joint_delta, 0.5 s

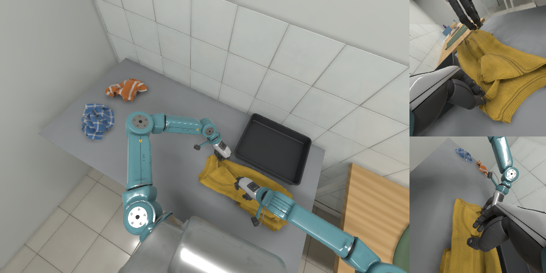R joints 124 24 -104 120 84 -43 31, 425 38 898, 0 0 -100, 33 95 0, 26, tips 15 26 124, 21 67 126, 4 68 125. L joints 117 55 -118 100 -56 44 127, 525 209 808, 0 0 -100, -20 98 0, 0, tips 15 -38 125, 22 -49 125, 4 -48 124. Torso joints 169. Base. Camera 158 97 1692, 41 25 -88, 63 -77 7

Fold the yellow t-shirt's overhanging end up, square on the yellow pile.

R439364529374599518290501t500500500i500500500m500500500 L501501500501500501501500t506460478i496526485m501510494 B500500500
